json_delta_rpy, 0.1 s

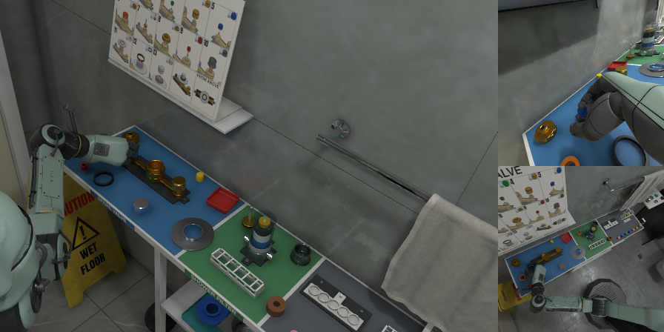R 643 524 65, 65 42 -63, 54 -84 1, 21, tips 19 28 149, 21 84 150, 8 52 89, -14 48 79. Camera 7 -450 988, 61 47 -64, 68 -72 12

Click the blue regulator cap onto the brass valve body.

{"arm": {"position": {"x": -0.1, "y": 0.2, "z": -1.8}}}
